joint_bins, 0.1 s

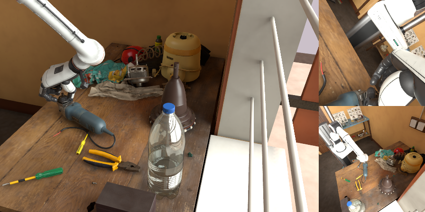R joints 1 42 97 -17 102 138, 474 54 836, -8 29 -95, -99 5 10, 0, tips 25 52 155, 26 82 157, 9 62 105, -14 58 94, -30 55 85. Torso joints 534. Base. Camera 711 -999 1511, 14 81 -56, 99 -15 3

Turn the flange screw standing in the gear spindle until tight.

128 128 128 128 127 128 0 128 128 128 128 128 128 128 128 128 128 128 128 128 128 128 128 128 128 128
